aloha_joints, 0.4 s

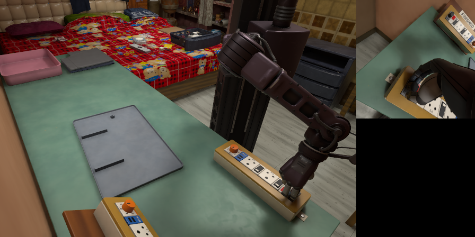R joints 108 25 -126 95 90 -73 131, 520 -112 71, -13 28 -95, 42 -85 -31, 24, tips 13 21 105, 20 57 105, 5 58 105, -8 36 48, -18 35 43. Torso joints 582. Base. Camera 845 -505 568, -80 15 -58, 15 99 4
[1.892, 0.437, -2.205, 1.654, 1.564, -1.275, 2.279, 0.30, 0.013, 0.021, 0.105, 0.020, 0.057, 0.105, 0.005, 0.058, 0.105, -0.008, 0.036, 0.048, -0.018, 0.035, 0.043, 0.582, 0.000, 0.000, 0.000]

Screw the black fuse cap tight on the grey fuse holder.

[1.893, 0.448, -2.202, 1.668, 1.543, -1.257, 2.213, 0.36, 0.013, 0.019, 0.105, 0.020, 0.060, 0.105, 0.005, 0.060, 0.105, -0.008, 0.033, 0.053, -0.018, 0.033, 0.049, 0.582, 0.000, 0.000, 0.000]
